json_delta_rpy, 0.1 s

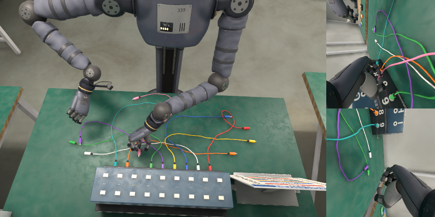R 370 -431 911, 16 -68 -71, 97 24 0, 9, tips 18 30 106, 18 64 108, 7 44 74, -10 40 66, -21 39 60. L 519 -130 872, 69 4 -72, 3 100 9, 2, tips 17 -36 106, 18 -59 108, 7 -45 62, -11 -44 55, -22 -42 50. Base. Camera 791 -37 1760, -49 1 -87, -2 100 2

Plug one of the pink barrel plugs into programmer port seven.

{"left": {"position": {"x": 2.9, "y": 0.3, "z": -5.6}, "rotation": {"roll": 0.0, "pitch": 0.3, "yaw": 0.0}, "grip": 0.00, "ring": {"ring_x": 0.3, "ring_y": 0.9, "ring_z": 1.1}}}
